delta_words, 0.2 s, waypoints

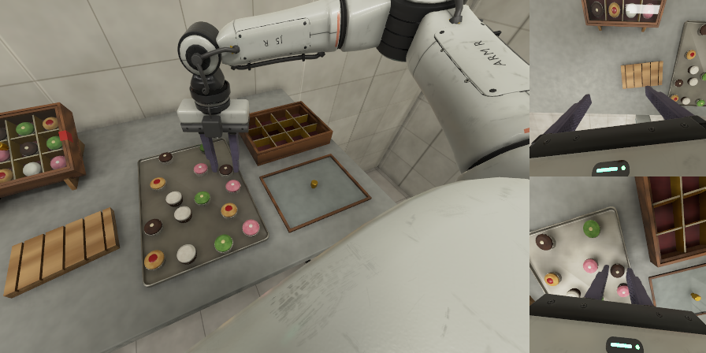R -97 379 362, 0 100 0, 100 0 -1, 41. L -469 209 108, 0 100 0, 83 0 55, 128. Head -33 49. Camera 410, 0 76 65, 100 0 0

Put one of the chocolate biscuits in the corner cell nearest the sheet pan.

R down 1 tipaway 0 close 2 L left 1 near 1 E501500
